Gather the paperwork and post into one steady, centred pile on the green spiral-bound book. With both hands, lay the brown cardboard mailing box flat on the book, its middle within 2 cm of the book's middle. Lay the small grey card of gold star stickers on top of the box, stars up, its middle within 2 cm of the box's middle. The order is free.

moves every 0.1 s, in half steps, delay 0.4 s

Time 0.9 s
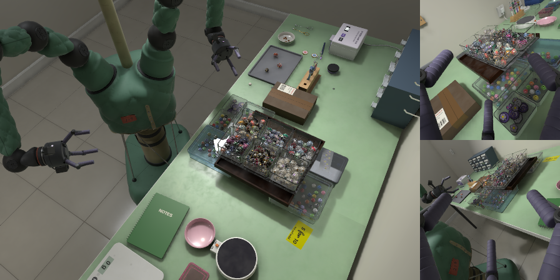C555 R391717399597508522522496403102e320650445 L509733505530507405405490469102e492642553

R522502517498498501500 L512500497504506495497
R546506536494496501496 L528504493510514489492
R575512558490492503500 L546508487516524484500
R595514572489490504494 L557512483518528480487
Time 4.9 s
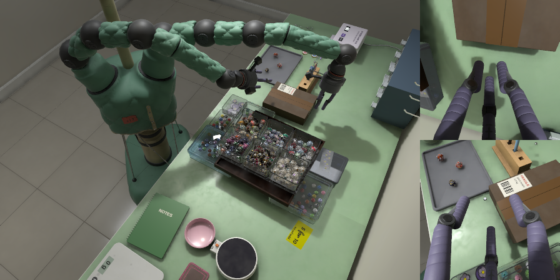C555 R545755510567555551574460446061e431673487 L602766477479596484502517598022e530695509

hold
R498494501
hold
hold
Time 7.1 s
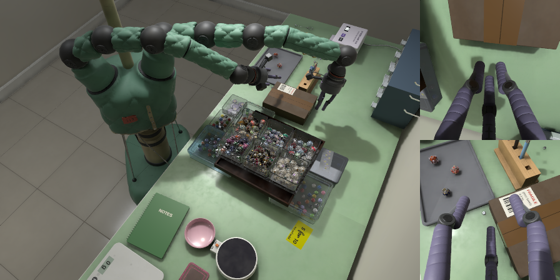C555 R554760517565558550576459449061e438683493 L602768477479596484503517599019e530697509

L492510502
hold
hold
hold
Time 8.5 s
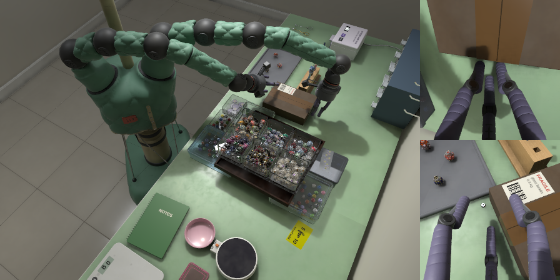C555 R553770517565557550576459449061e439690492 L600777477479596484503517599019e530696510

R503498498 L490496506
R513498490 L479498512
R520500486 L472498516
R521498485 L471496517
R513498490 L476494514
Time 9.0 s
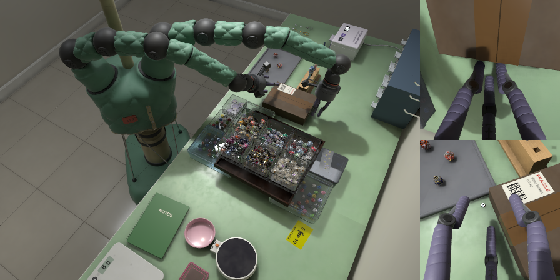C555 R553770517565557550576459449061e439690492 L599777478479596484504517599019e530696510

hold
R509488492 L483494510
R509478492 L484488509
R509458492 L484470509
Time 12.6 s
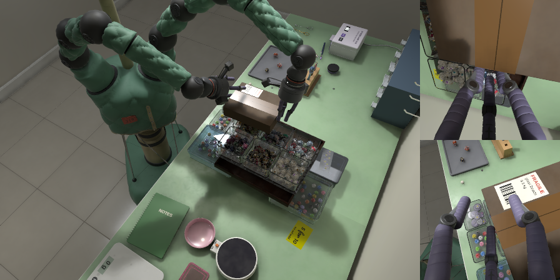C555 R512727471561558554579462451060e401647464 L553732437483597482499518598018e501644503

R402488388 L382500409503500505500
R402490388 L382500409503500505500
R402490388496500493500 L382500409503498505500
R402490388 L382500409
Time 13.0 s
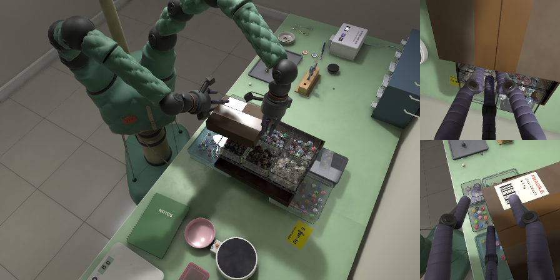C555 R493727453560558555580462452059e390646455 L535732419483597482498518598018e496643497

R401490389493498492500 L382502409
R401490389493498492500 L382502409503500505500
R402490391 L382502409
R402496391494498494500 L380506410503500505500
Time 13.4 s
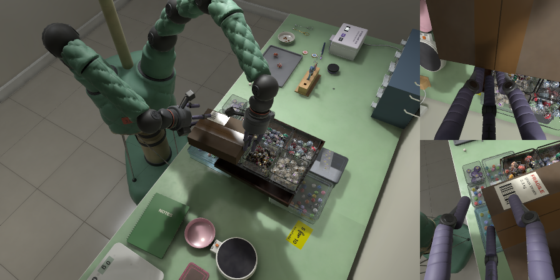C555 R476727436559558556580463454060e380646448 L518732403483597481496518598018e491643489

R404502391 L383514411503500505500
R404514391494498494500 L384524412503500505500
R406528395 L385538414503500505500
R408542398 L387552418503500505500
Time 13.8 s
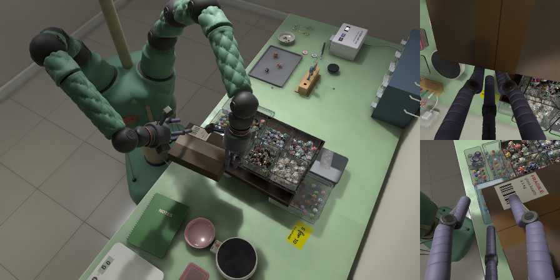C555 R459727420559558557581462455059e370649441 L502732387483597481495518598018e486646479

R414558404496498493500 L392568422
R420570410 L398580428503500505500
R429582418 L406590434
R436588426 L413596442
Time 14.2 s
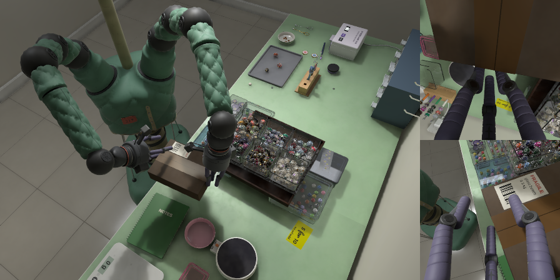C555 R443730403558558558582462456060e364655434 L487735372483597481493518598018e479653467

R444586435494500494500 L420596450
R452582442 L426592457
R463574452 L439584466
R472568461494500494500 L448576475502500503500
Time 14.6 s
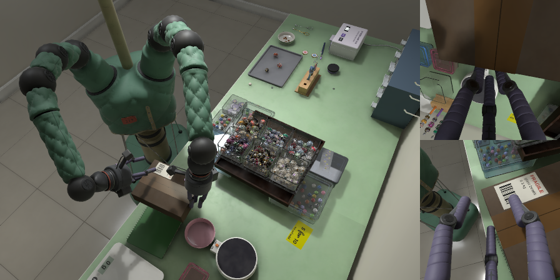C555 R429741389557557559582462457060e359668425 L473746358483597481492518598018e472664455

R484558472 L460568486
R494550482 L468560498
R501538490 L477548504
R506526494 L482536508
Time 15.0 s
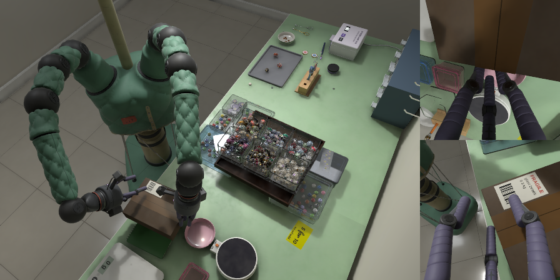C555 R419756380557557559582462458059e357683419 L463761349483597481492518598018e466677446

R509512495 L483522510
hold
hold
hold
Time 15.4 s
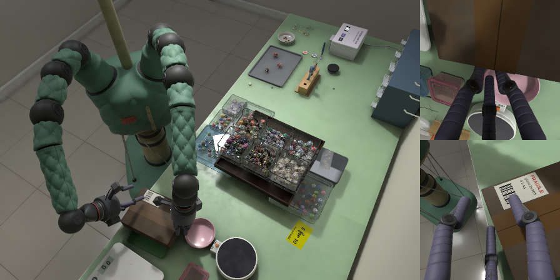C555 R416765377557557559582462458060e357693417 L460771346484597480491518598018e463685442

R497492502 L496504505
R486492508 L507504500
R478490510 L515500498
R476484514 L521486492
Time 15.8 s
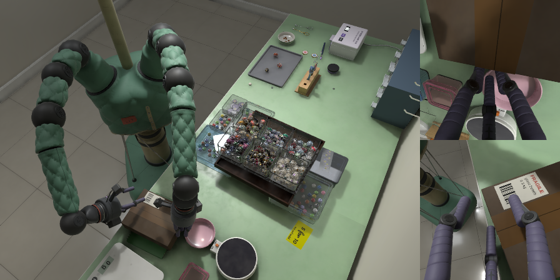C555 R416768377557558559582462458059e358695417 L460773346484597480490519598018e463687442

R481464511 L516460495
R486440508 L513432499501500502504
R479420503499510498500 L522402506498498501500
R463416501500520500500 L537386516497494499507
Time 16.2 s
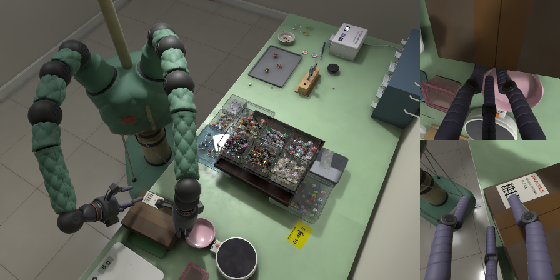C555 R414767377558557558581460458059e356692417 L461774346482597482491517598019e463689441

R443428498500534500500 L556382525495490499500
R431444496500540500500 L574384531493486500505
R424458496500544500500e418424534 L588392536491484501500
R423462494500546500500 L599402539491482501505
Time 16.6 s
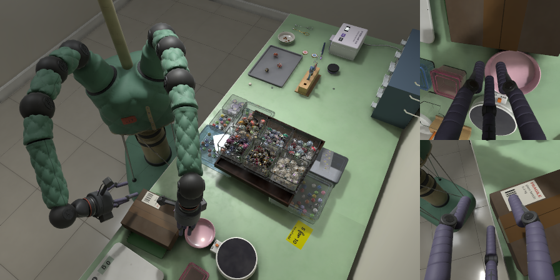C555 R411759378560557556580459456059e352685419 L464764345482596481491517598023e464687442

R423464494500546500500 L610418542490480499500
R425466495500544500500 L618434544489478497506
R433470497500538500500 L626452549489478497500
R442474497500534500500 L631466551487476498506
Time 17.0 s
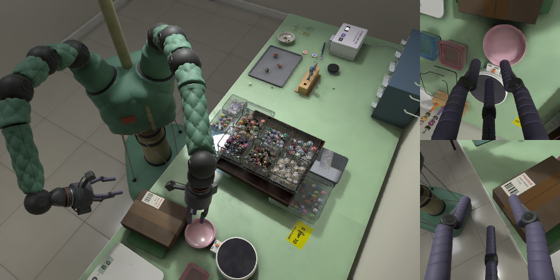C555 R400750377571557542569459440059e340671424 L476746349483596476483521596033e470673448

R454478497500528500500 L634478551487476498500
R461482497500522500500 L636488550487476498506
R477486500 L636494550487476498500
L636496550487476498506
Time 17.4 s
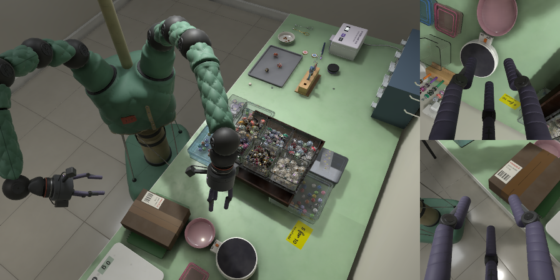C555 R388745376579557524552459425059e329660432 L495735356488594468472527592045e479663458

L636496550487474498500
L636496550487474498506
L636494550487474498500
L636494550485476497507
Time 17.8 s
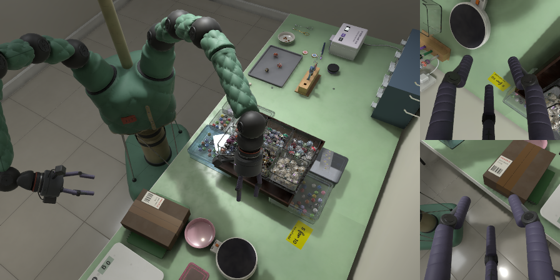C555 R382743375581557514543459420059e323655437 L517734364493592460460534585057e487659467

L634494551485476497500
L634496551486476496506
L635496553487474498500
L634498551487474498506
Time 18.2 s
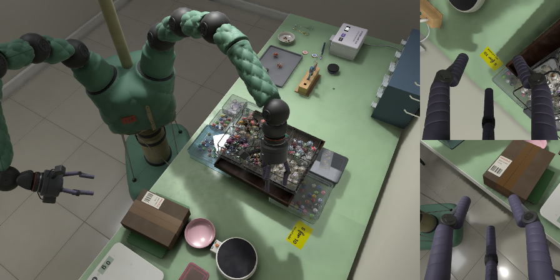C555 R382742375581557514543459419059e323655437 L539734372500589454449540576070e495659473

L634502551487474498500
L636504550486476496506
L634512551486476496500
L631522551487476498505
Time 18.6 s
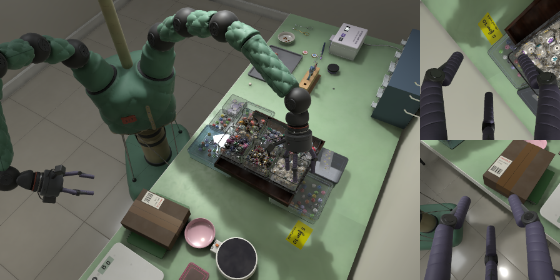C555 R382742375581557514543459419059e323655437 L561734380508585447440546565082e502662479

L620540548487476498500
L609558543489478497500
L581576536492482498500
L555584526494488497500
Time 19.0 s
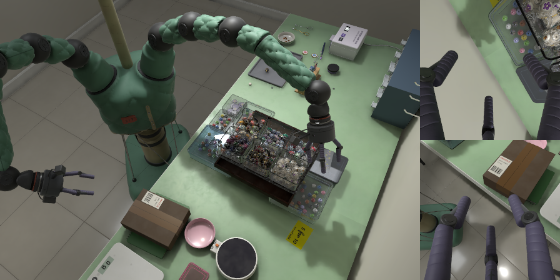C555 R382742375581557514543459419059e323655437 L583735388516581443432551553094e510670481

L523582516495492499500
L506574510
L494560506
L489548504
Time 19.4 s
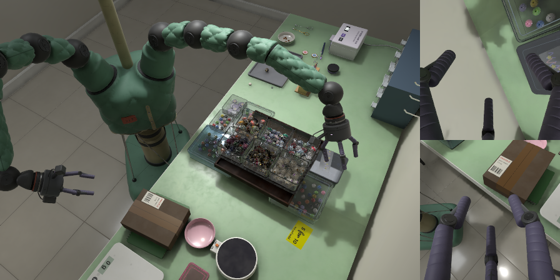C555 R382742375581557514543459419059e323655437 L601745394523577441427554542097e516684482

L490528503
hold
hold
hold
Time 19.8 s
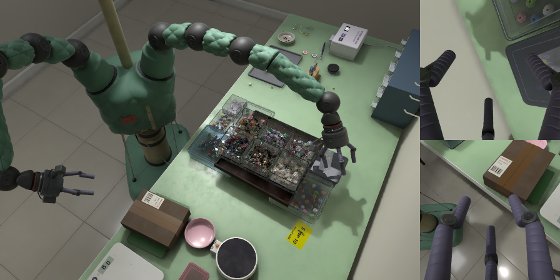C555 R382742375581557514543459420059e323655437 L603758395525576440426555539097e518692483

hold
L498500501
L498504501
L498508501
L497508502
L497506502
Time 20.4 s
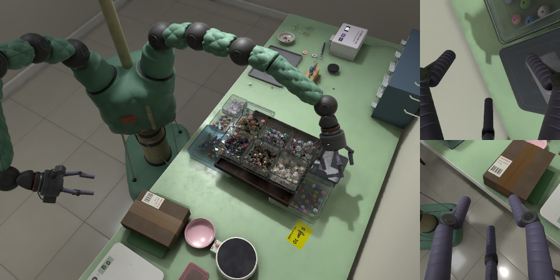C555 R382742375581557514543459420059e323655437 L602761396525576440426555539097e518692483

L497506502
L497508502
L498508501
L498508501
